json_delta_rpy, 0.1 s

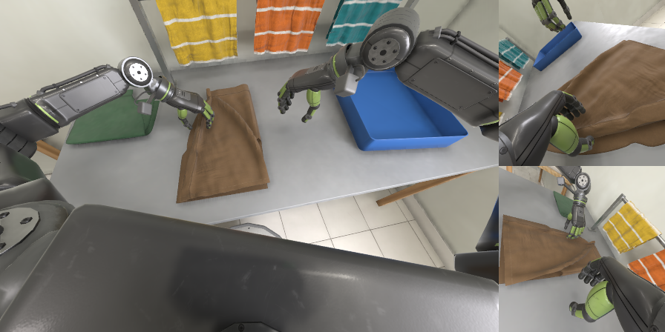R 443 -49 171, -1 0 -100, 42 91 -1, 47, tips 15 16 124, 21 78 125, 4 77 125, -13 78 121, -27 80 109. L 453 256 50, 0 0 -100, -34 94 0, 46, tips 15 -16 124, 21 -77 125, 4 -78 125, -13 -78 122, -27 -80 109. Base. Head 10 62. Camera 86 12 508, 46 8 -88, 17 -98 0

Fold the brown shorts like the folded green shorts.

{"left": {"position": {"x": 0.0, "y": 0.1, "z": -1.8}}}
